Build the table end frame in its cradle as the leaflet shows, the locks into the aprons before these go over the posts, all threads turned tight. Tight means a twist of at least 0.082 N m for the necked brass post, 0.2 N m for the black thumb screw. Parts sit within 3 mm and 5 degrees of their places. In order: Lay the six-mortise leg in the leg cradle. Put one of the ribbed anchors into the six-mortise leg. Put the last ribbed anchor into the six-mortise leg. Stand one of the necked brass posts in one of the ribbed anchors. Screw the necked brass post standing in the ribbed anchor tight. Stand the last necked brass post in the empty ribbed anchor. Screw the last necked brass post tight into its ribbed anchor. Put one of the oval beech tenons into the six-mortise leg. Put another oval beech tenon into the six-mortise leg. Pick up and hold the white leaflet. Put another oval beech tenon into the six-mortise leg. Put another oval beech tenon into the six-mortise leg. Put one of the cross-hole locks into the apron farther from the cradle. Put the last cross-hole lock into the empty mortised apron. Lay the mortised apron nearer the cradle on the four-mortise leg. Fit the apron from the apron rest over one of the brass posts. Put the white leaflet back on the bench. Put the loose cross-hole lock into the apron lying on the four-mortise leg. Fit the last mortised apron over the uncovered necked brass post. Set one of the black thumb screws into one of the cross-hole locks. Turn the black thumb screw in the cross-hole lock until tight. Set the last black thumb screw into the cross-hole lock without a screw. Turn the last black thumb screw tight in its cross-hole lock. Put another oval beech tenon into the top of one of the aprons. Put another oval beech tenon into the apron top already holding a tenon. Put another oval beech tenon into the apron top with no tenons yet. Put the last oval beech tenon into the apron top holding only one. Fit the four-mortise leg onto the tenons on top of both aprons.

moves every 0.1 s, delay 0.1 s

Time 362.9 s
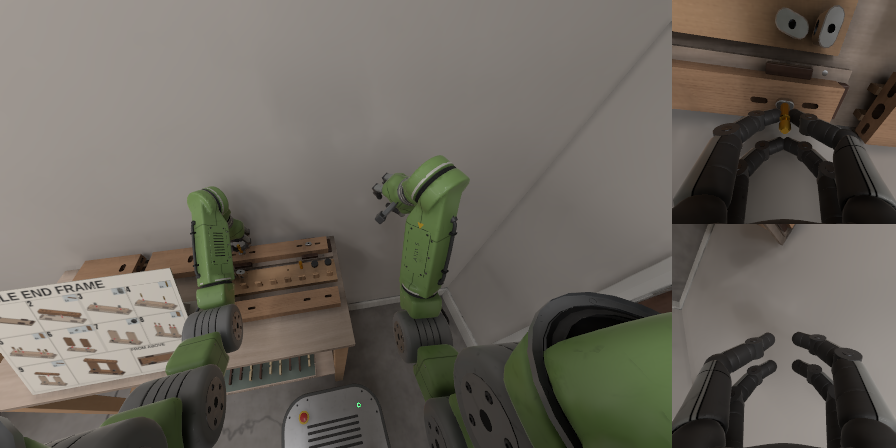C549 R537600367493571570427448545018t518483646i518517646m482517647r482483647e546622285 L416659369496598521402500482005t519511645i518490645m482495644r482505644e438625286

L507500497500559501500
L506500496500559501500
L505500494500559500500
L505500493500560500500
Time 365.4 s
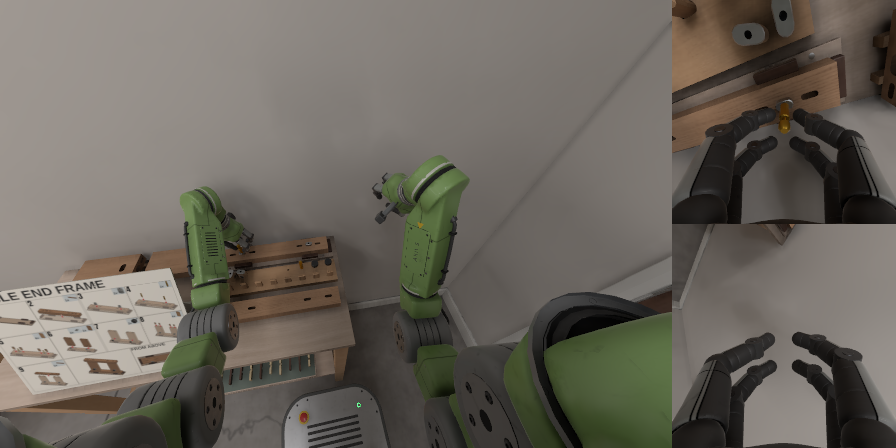C548 R537600367493571570427448545018t518483646i518517646m482517647r482483647e546622285 L417659369502598521400500509018t519517646i518483647m482484646r482516646e436624286

L494500496500442500500
L494499495500442500500
L495499495500442500500
L497499494500443499500
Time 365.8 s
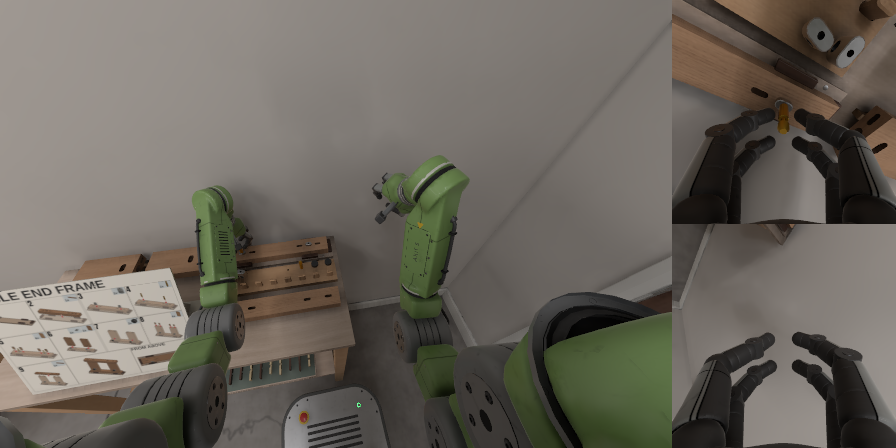C548 R537600367493571570427448545018t518483646i518517646m482517647r482483647e546622285 L413659368486598516425500434020t519519646i518482647m482482646r482518646e439624287

L498499493500443499500m500499500
L499499492500442500500
L500499492500446500500
L501499494500465500500
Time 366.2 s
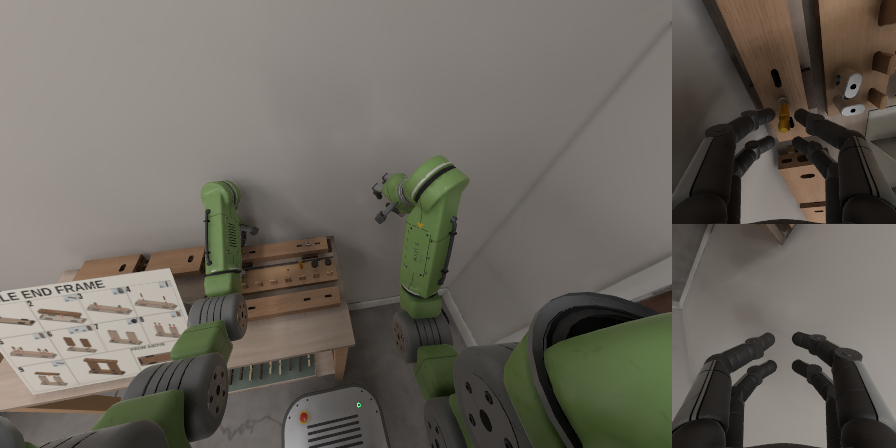C549 R537600367493571570427448545018t518483646i518517646m482517647r482483647e546622285 L412659365480598501498501400020t519519646i518482647m482482646r482518646e440621292

L500499497
hold
hold
Lt500496500i500505500m500504500r500496500
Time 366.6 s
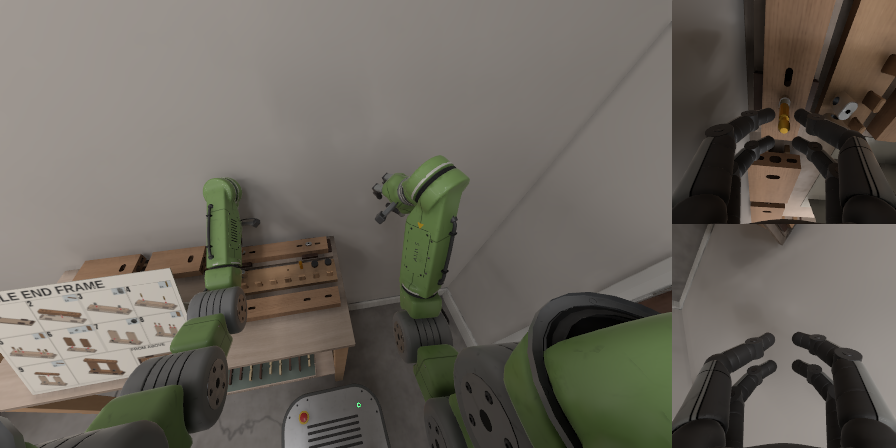C549 R537600367493571570427448545018t518483646i518517646m482517647r482483647e546622285 L412659363480598495528500404020t519519646i518482647m482481646r482518646e440619294

hold
Li500505500
Lt500496501i500505500m500504501r500496501
L500498499i500504500m500504501r500496501
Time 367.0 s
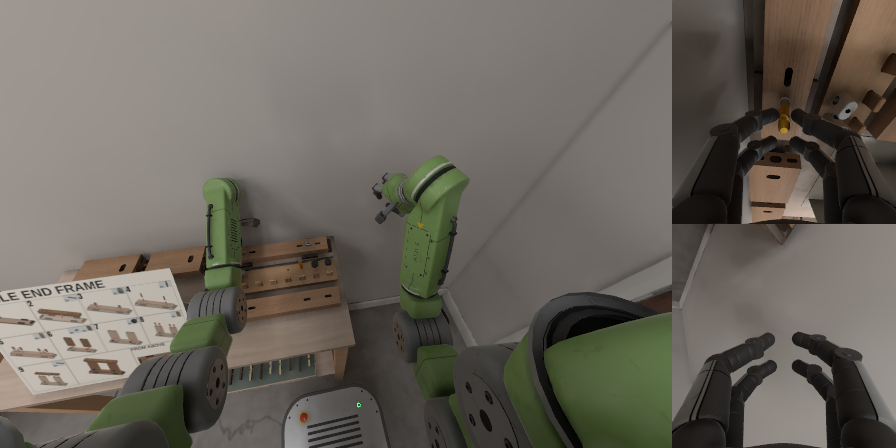C549 R537600367493571570427448545018t518483646i518517646m482517647r482483647e546622285 L412659363480598495528500404012t519515646i518486647m482485646r482514646e440619294

Lt500496500i500501500m500505500r500496500
Lt500496498i500508497m500507497r500493497
Lt500487493i500521489m500518490r500482490
L500500501500512500500t500481490i500530483m500525485r500475485
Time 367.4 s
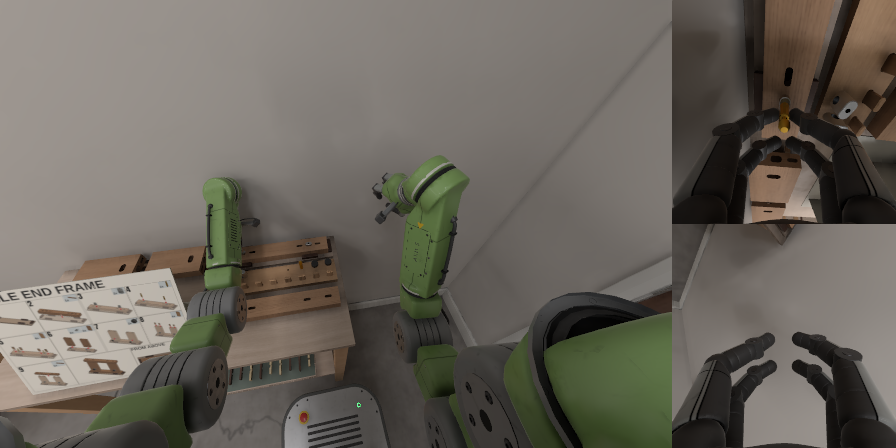C549 R537600367493571570427448545018t518483646i518517646m482517647r482483647e546622285 L412659363480598495528500404008t519512647i518488647m482492645r482508645e440619294

L500500503500535500500t500483491i500527485m500520489r500481489
L501500505501552500500t500480489i500529483m500522487r500478487
L502500505501558501500t500479489i500531482m500523486r500477486
L503500505500559501500t500479488i500532481m500524485r500476485
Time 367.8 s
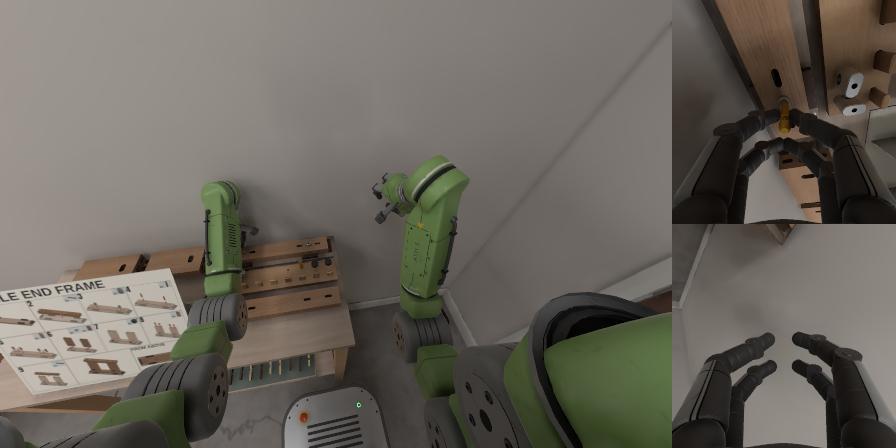C549 R537600367493571570427448545018t518483646i518517646m482517647r482483647e546622285 L412659366480598506477501403005t519511646i518490646m482495643r482505643e440621291

L504500504500559501500t500478488i500533480m500525485r500475485
L506500503500559500500
L507500502500559500500m500525484r500475484
L507500501500559500500
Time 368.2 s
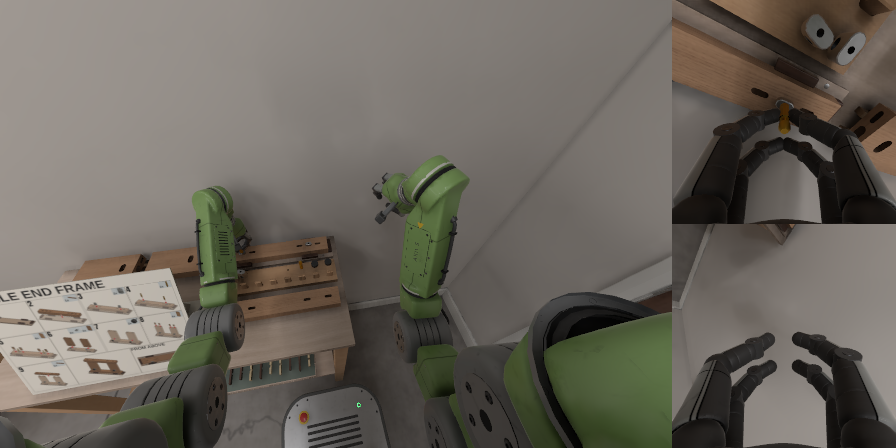C549 R537600367493571570427448545018t518483646i518517646m482517647r482483647e546622285 L414659368490598519412500453005t519511645i518490646m482495643r482505643e439624286

L507500499500559500500
L507500498500559500500
L507500497500559501500
L506500495500559501500e492491508
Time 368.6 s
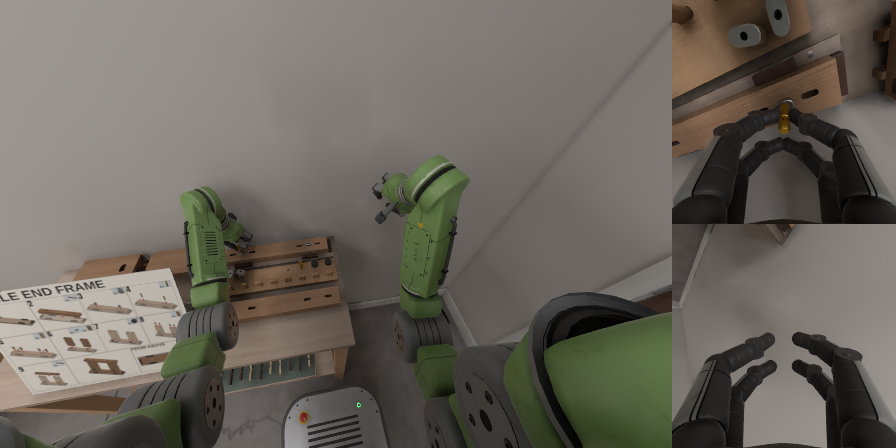C548 R537600367493571570427448545018t518483646i518517646m482517647r482483647e546622285 L418659369507598520406500534005t519511645i518490646m482495643r482505643e436623286

L505500494500559500500e492490510
L504500493500559500500
L502500492500559500500
L501500493501547500500
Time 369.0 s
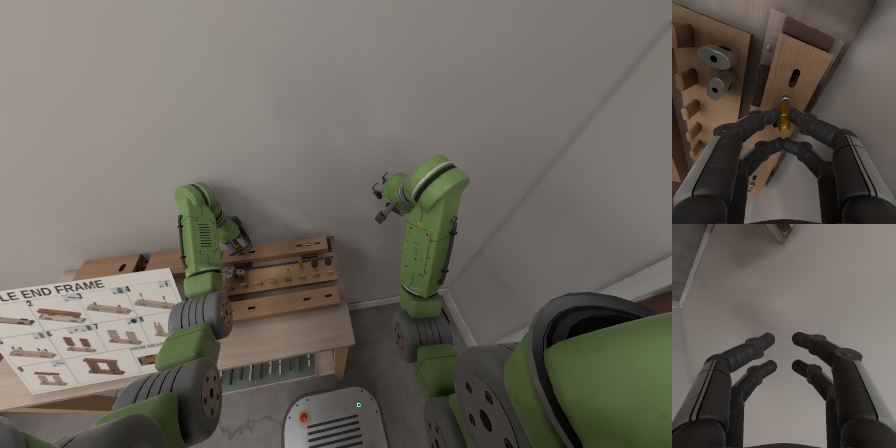C548 R537600367493571570427448545018t518483646i518517646m482517647r482483647e546622285 L420659366519598508463500593005t519511645i518490646m482495643r482505643e433618290

L500500496501525500500
L500500498
hold
hold
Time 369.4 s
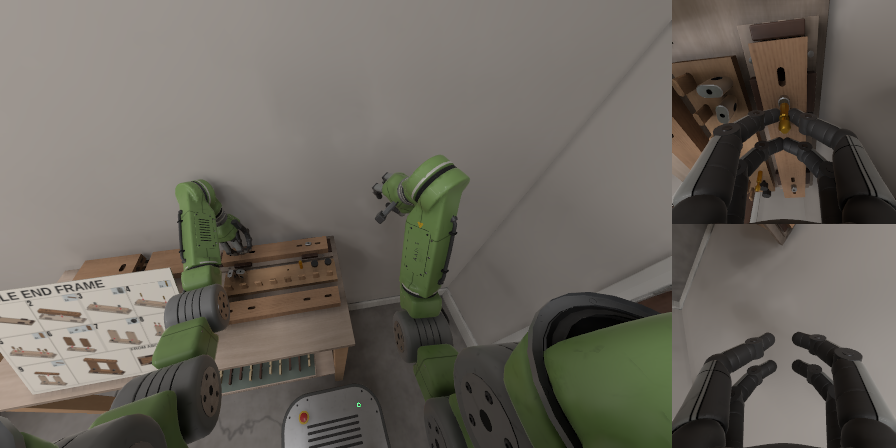C548 R537600367493571570427448545018t518483646i518517646m482517647r482483647e546622285 L420659365521598502495499600005t519511645i518490646m482495643r482505643e432614292

L499499499500498500500t499489495i500518492m500513493r500487493
L499498499500496500500t500501500i500501500m500501500r500499500
L499498500500494500500i500499500m500499500r500501500
L499498500500489500500t500501500i500499500m500499500r500501500
L499499502500472500500t500501499i500499499m500499499r500501499
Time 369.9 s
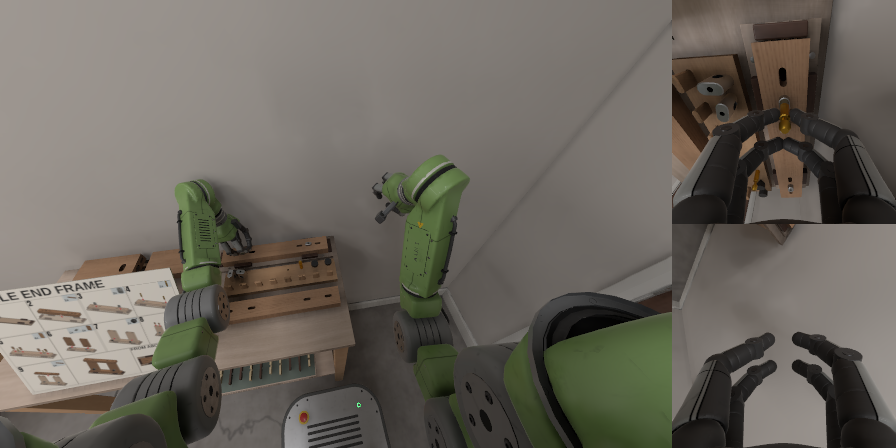C549 R537600367493571570427448545018t518483646i518517646m482517647r482483647e546622285 L420659365521598503490499599009t519513646i518488647m482493644r482506644e432614292

L499499504500454500500t500502500i500498500m500498500r500502500
L498499505500445500500t500504500i500496500m500497500r500503500
L496499504500443500500t500502500i500496500
L495499503500442500500t500502500m500495501r500505501
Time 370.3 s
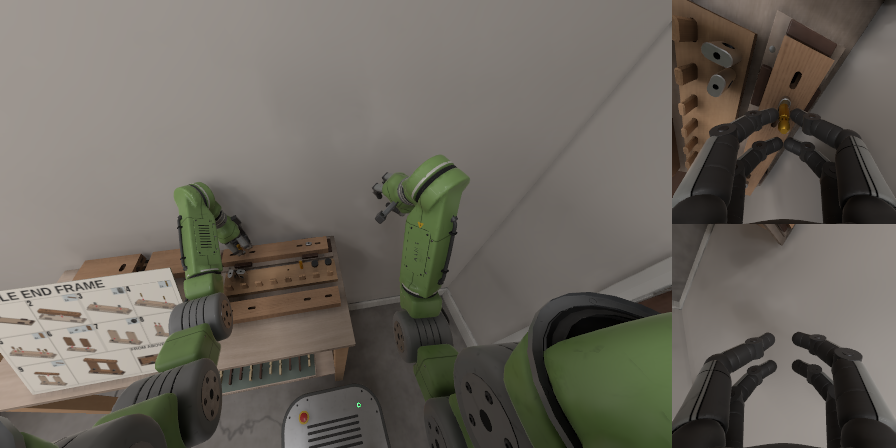C549 R537600367493571570427448545018t518483646i518517646m482517647r482483647e546622285 L419659367516598513439500579013t519515646i518486646m482491644r482508644e433620289

L495499503501442500500t500501501i500498500m500494502r500507502
L494500501501442499500t500502501m500494502r500507502
L493499499500442499500i500499500m500495502
L493499498500442500500r500503501
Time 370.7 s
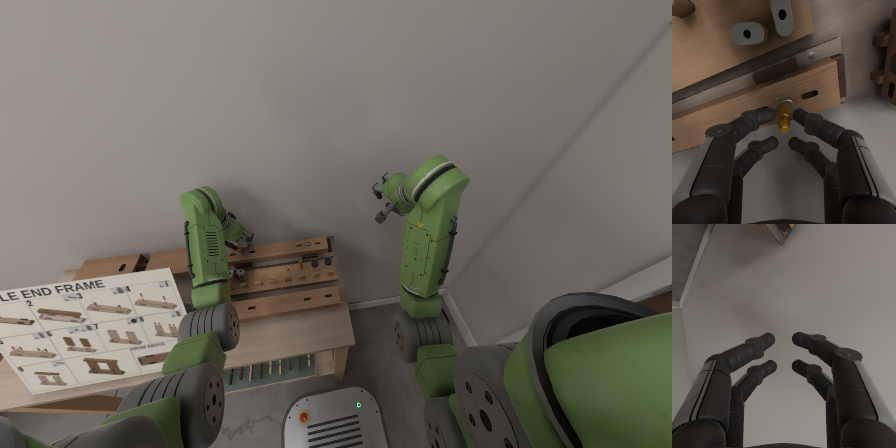C548 R537600367493571570427448545018t518483646i518517646m482517647r482483647e546622285 L416659369502598521400500509019t519517646i518483646m482485645r482515645e436624286

L495499497500443500500m500498501r500502501
L495499496500443500500
L496499495500443500500m500499500
L496500493500442500500
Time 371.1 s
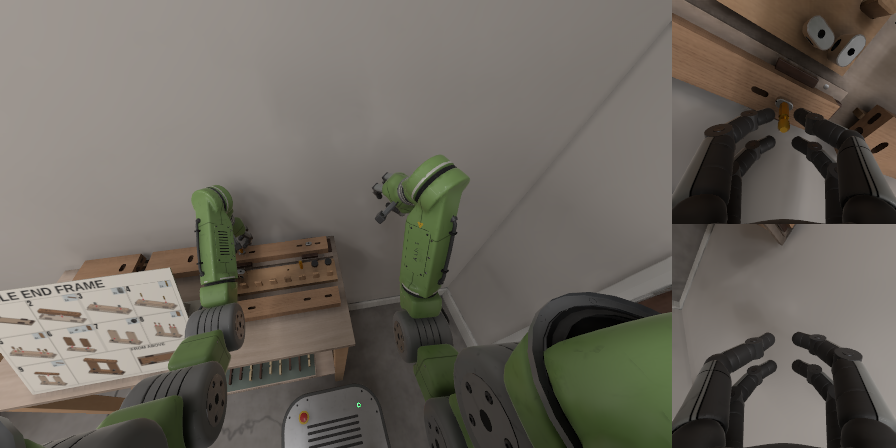C548 R537600367493571570427448545018t518483646i518517646m482517647r482483647e546622285 L413659368486598516425500434020t519518647i518482646m482482647r482518646e439624287

L498499492500442499500
L499499492500442499500
L500499493500446500500
L500499495500466500500
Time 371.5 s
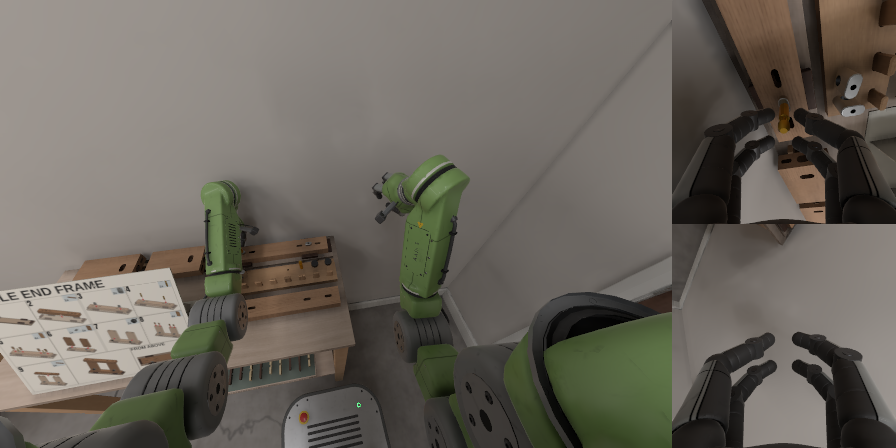C549 R537600367493571570427448545018t518483646i518517646m482517647r482483647e546622285 L412659365480598501498501400020t519518647i518482646m482482646r482518646e440621292

L501499497500487500500
L500499498500498500500
hold
Lt499497500i500502500m500503500r500498500
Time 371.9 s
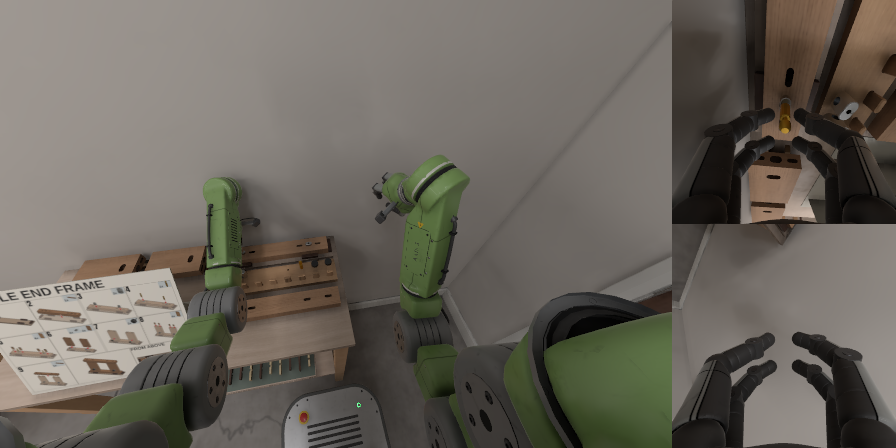C549 R537600367493571570427448545018t518483646i518517646m482517647r482483647e546622285 L412659364480598495529501404020t519518647i518482646m482482646r482518646e440619294

L501499498t499495500i500505500m500505500r500495500
hold
Lt500495500i500505500m500505500r500495500
Lt500495500i500505500m500505500r500495500
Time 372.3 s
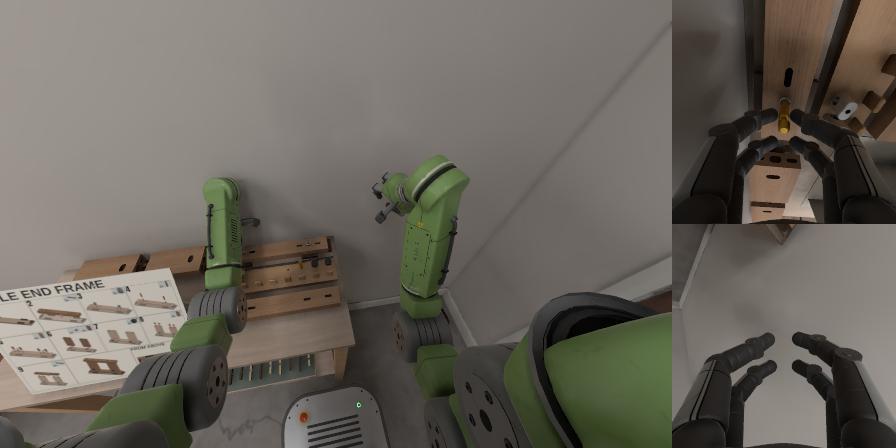C549 R537600367493571570427448545018t518483646i518517646m482517647r482483647e546622285 L412659363480598495528501404011t518513647i518486646m482486647r482514646e440619294

Lt500497500i500505500m500505500r500495500
Lt500500499i500500499m500505500r500495500
Lt500501499i500500499m500505500r500495500
Lm500505500r500495500
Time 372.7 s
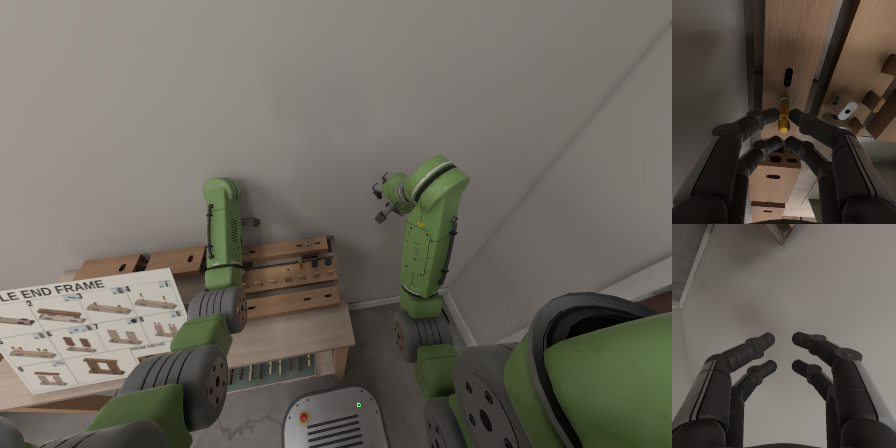C548 R537600367493571570427448545018t518483646i518517646m482517647r482483647e546622285 L412659364480598495528501404010t518513647i518487647m482491647r482508647e440619294

Lt500492497i500511496m500508496r500492496
Lt500481491i500526487m500522486r500478486
Lt500472484i500538476m500535474r500466474
L500499499500504500500t500471483i500540473m500536473r500464473
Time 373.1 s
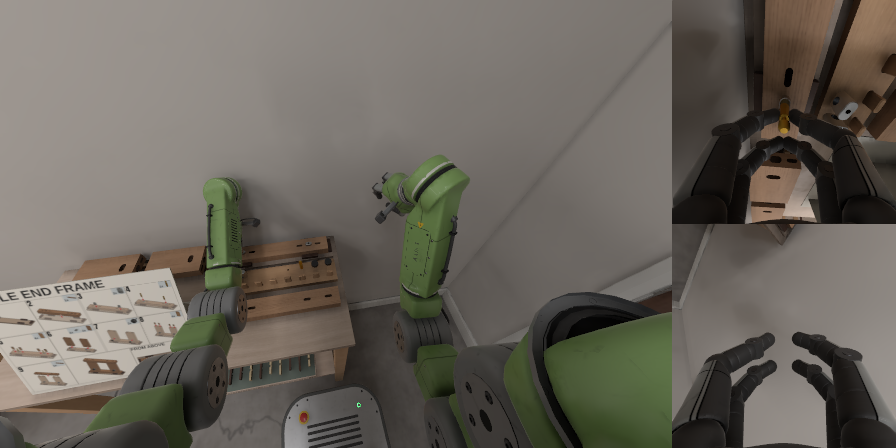C549 R537600367493571570427448545018t518483646i518517646m482517647r482483647e546622285 L412659363480598495528500404006t518511646i518489646m482495645r482505645e440619294

L500499501500524500500
L500500504500546500500
L501500506501558500500
L502500506501560500500
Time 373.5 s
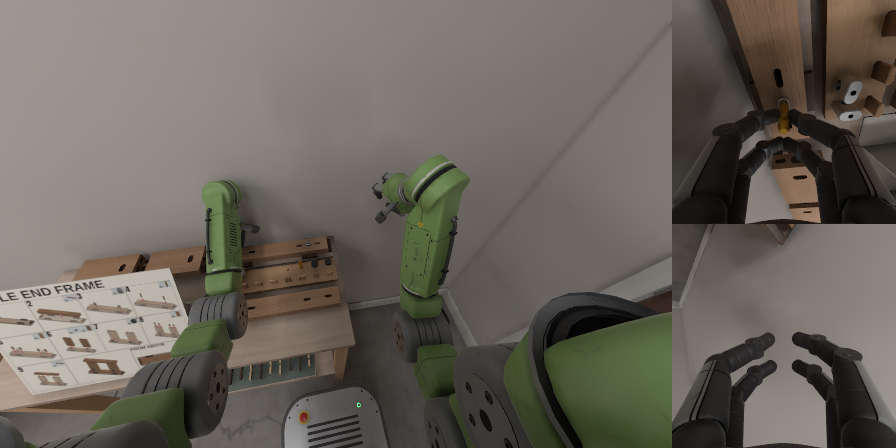C549 R537600367493571570427448545018t518483646i518517646m482517647r482483647e546622285 L412659365480598503486500401005t518510646i518489646m482495645r482504645e440621292

L504500505500561501500
L505500504500561501500
L506500503500561500500
L507500502500560500500
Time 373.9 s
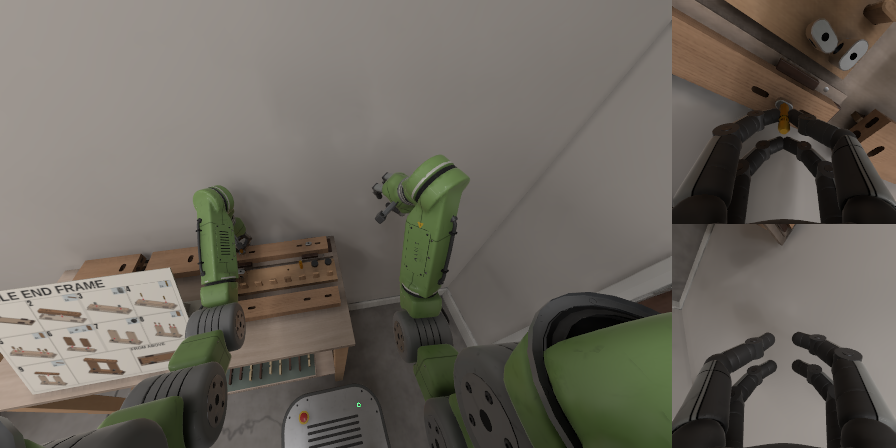C548 R537600367493571570427448545018t518483646i518517646m482517647r482483647e546622285 L414659368489598518415500447005t518510646i518489646m482495645r482504645e439625287

L507500500500561501500
L507500499500559501500
L506500498500551500500
L505500497500542500500
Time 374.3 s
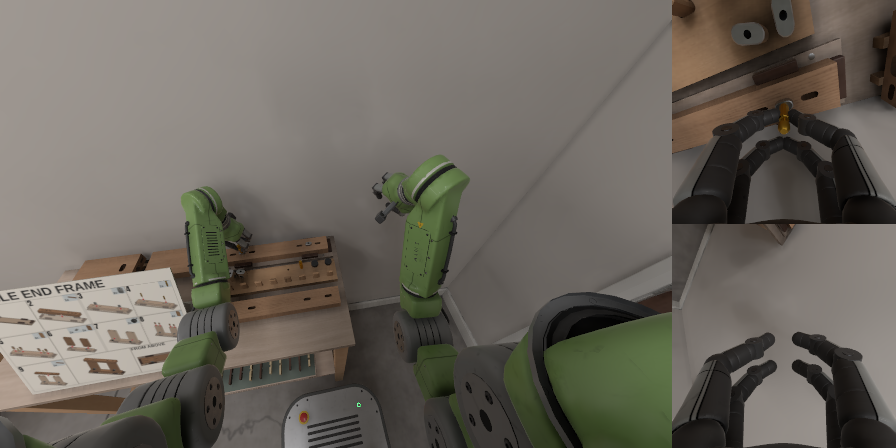C548 R537600367493571570427448545018t518483646i518517646m482517647r482483647e546622285 L417659369505598520404500528005t518510646i518489646m482495645r482504645e436624286

L504500497501532500500
L503500497501526500500
L502500497500522500500
L502500497500522500500
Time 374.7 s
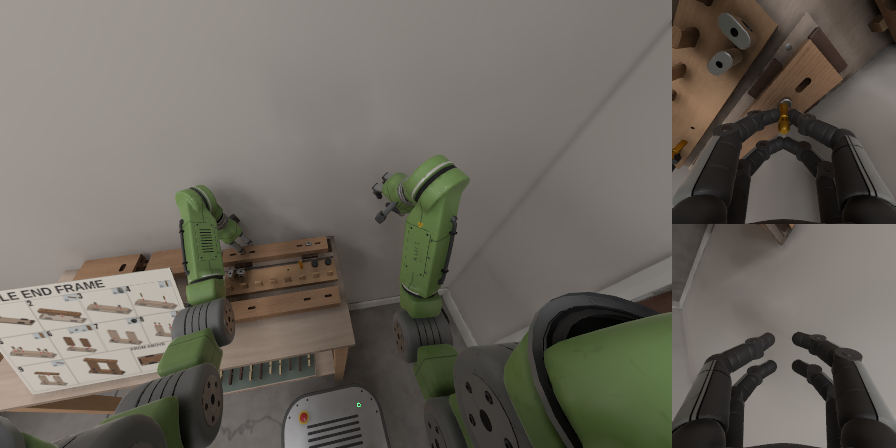C548 R537600367493571570427448545018t518483646i518517646m482517647r482483647e546622285 L419659368514598516426499567005t518510646i518489646m482495645r482504645e434621287

L502500497500522500500
L502500496500522500500
L501500496500521500500
L501500496500522500500
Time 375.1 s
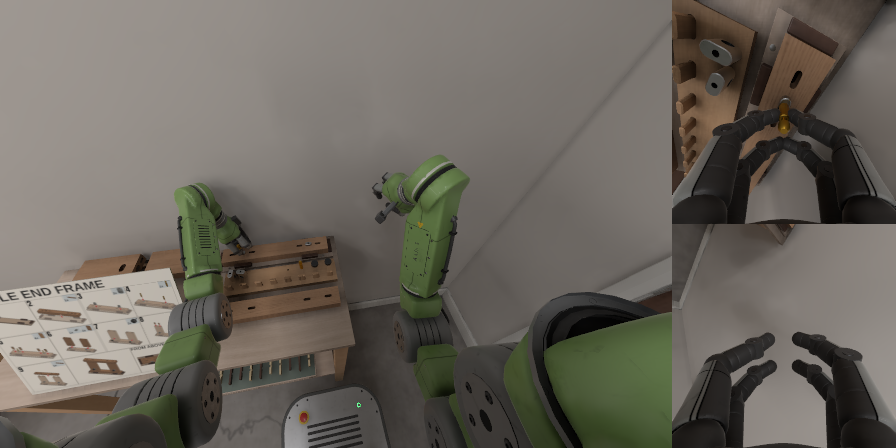C549 R537600367493571570427448545018t518483646i518517646m482517647r482483647e546622285 L420659367518598511450499586005t519510646i518489646m482495645r482504645e433618289

L501500496500522500500
L501500496500522501500
L500500496500522501500
L500500496500520500500
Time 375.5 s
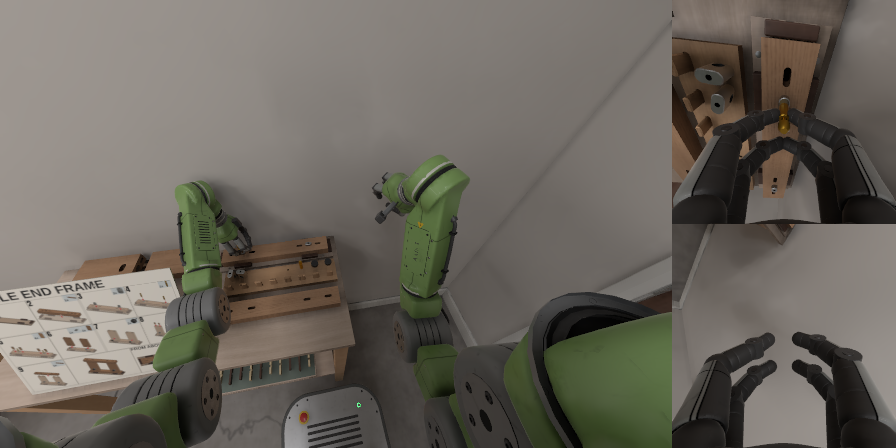C549 R537600367493571570427448545018t518483646i518517646m482517647r482483647e546622285 L420659366520598505479499598004t519510646i518489646m482495645r482504645e432615291

L500500497500513500500
hold
hold
hold
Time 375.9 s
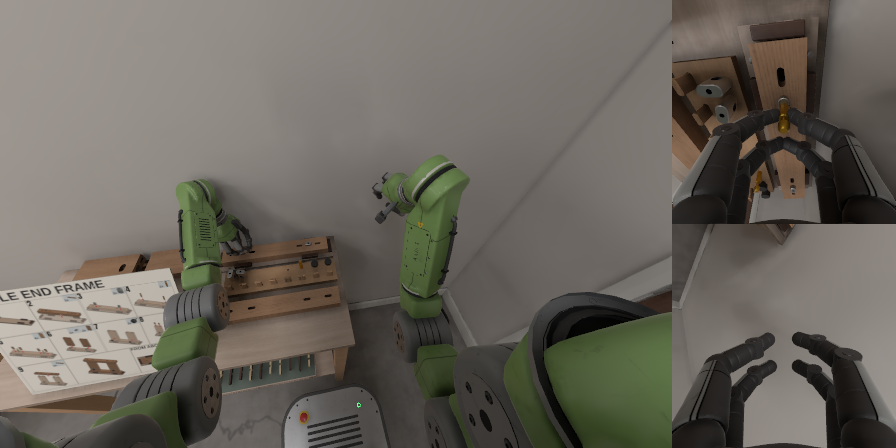C549 R537600367493571570427448545018t518483646i518517646m482517647r482483647e546622285 L420659365520598502494499600004t520510646i518489646m482495645r482504645e432613292

Lt499486493i500522489m500520489r500481489
Lt500499500i500501500m500501500r500499500
Lt500501500i500499500m500499500r500501500
Lt500501500i500499500m500499500r500501500
Lt500502499i500499499m500499499r500501499
Lt500502499i500498499m500498499r500502499
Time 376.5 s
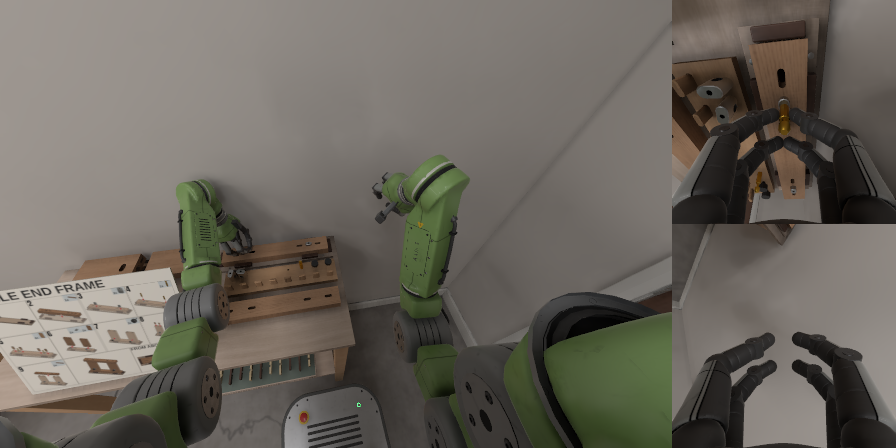C548 R537600367493571570427448545018t518483646i518517646m482517647r482483647e546622285 L420660365520598502494500600009t520512646i518487646m482493646r482507645e432613292

Lt499507500i500493500m500491500r500509500
Lm500490501r500510501
Lt499503501i500496501
Lr500505501
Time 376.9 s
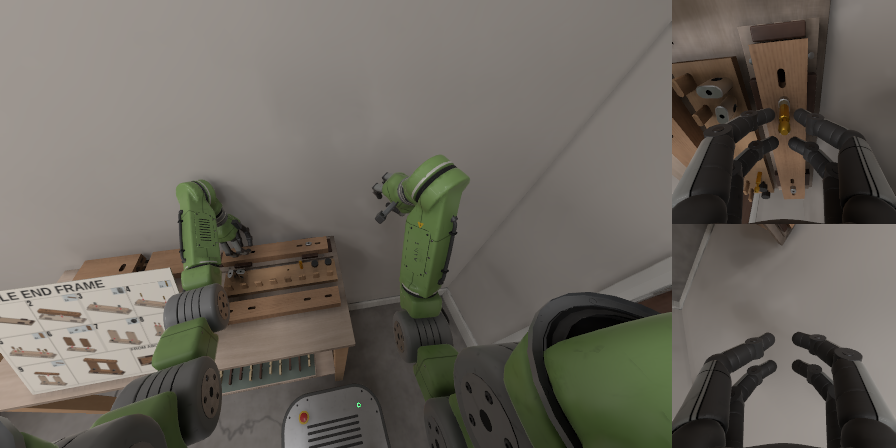C549 R537600367493571570427448545018t518483646i518517646m482517647r482483647e546622285 L420660365520598502494500600021t519519646i518481646m482485646r482515645e432614292

R494500499499495498500 L500496499m500498501
R483501500498486495500 L500491499i500501500
R469509501496476492500 L500485499t500501500
R457521502495467488500 L500480498
